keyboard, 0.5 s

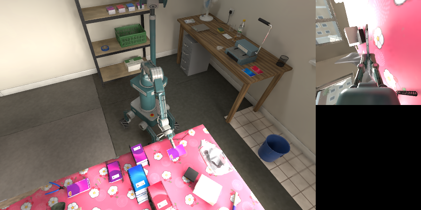R 125 1179 613, 39 41 -82, -17 91 38, 4. Base. Camera 1990, 0 76 65, 100 -1 0

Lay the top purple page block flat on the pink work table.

> f26 e1 z12
